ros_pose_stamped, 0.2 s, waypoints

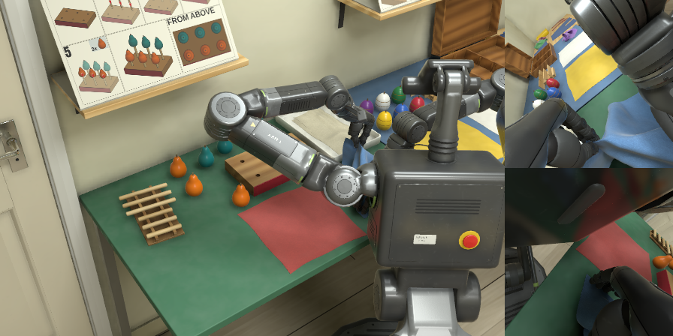R 230 93 19, 5 -6 -100, -59 81 -8, 96, tips 15 -12 123, 21 106 124, 4 108 125, -12 107 122, -28 101 104. L 376 140 107, 0 0 -100, -55 84 0, 0, tips 14 -41 124, 22 -50 125, 7 -50 126, -12 -47 121, -28 -49 110. Base. Camera -971 414 1083, 78 2 -62, 2 -100 0
right_pose: {position: {x: 0.2300, y: 0.0926, z: 0.0192}, orientation: {x: -0.309, y: 0.950, z: -0.036, w: 0.015}}
right_gripper: {position: 0.0960}
right_thumb: {thumb_x: 0.0149, thumb_y: -0.0122, thumb_z: 0.1229}
right_index: {index_x: 0.0207, index_y: 0.1059, index_z: 0.1239}
right_middle: {middle_x: 0.0039, middle_y: 0.1075, middle_z: 0.1247}
right_ring: {ring_x: -0.0123, ring_y: 0.1073, ring_z: 0.1219}
right_little: {little_x: -0.0278, little_y: 0.1013, little_z: 0.1039}
left_pose: {position: {x: 0.3762, y: 0.1399, z: 0.1073}, orientation: {x: 0.286, y: -0.958, z: 0.001, w: 0.001}}
left_gripper: {position: 0.0000}
left_thumb: {thumb_x: 0.0144, thumb_y: -0.0409, thumb_z: 0.1243}
left_index: {index_x: 0.0223, index_y: -0.0496, index_z: 0.1255}
left_middle: {middle_x: 0.0066, middle_y: -0.0498, middle_z: 0.1257}
left_ring: {ring_x: -0.0124, ring_y: -0.0470, ring_z: 0.1211}
left_little: {little_x: -0.0278, little_y: -0.0486, little_z: 0.1095}
base: {forward: 0.0000, left: 0.0000, turn_left: 0.000}

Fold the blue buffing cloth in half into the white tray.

right_pose: {position: {x: 0.2296, y: 0.0919, z: 0.0179}, orientation: {x: -0.310, y: 0.950, z: -0.041, w: 0.015}}
right_thumb: {thumb_x: 0.0149, thumb_y: -0.0083, thumb_z: 0.1236}
right_index: {index_x: 0.0207, index_y: 0.1015, index_z: 0.1244}
right_middle: {middle_x: 0.0040, middle_y: 0.1039, middle_z: 0.1251}
right_ring: {ring_x: -0.0123, ring_y: 0.1053, ring_z: 0.1219}
right_little: {little_x: -0.0281, little_y: 0.1008, little_z: 0.1038}
left_pose: {position: {x: 0.3763, y: 0.1398, z: 0.1075}, orientation: {x: 0.286, y: -0.958, z: 0.001, w: 0.001}}
left_thumb: {thumb_x: 0.0203, thumb_y: -0.0797, thumb_z: 0.1023}
left_index: {index_x: 0.0186, index_y: -0.0265, index_z: 0.1137}
left_middle: {middle_x: 0.0048, middle_y: -0.0377, middle_z: 0.1192}
left_ring: {ring_x: -0.0124, ring_y: -0.0474, ring_z: 0.1211}
left_little: {little_x: -0.0277, little_y: -0.0485, little_z: 0.1095}
base: {forward: 0.0001, left: -0.0001, turn_left: -0.001}
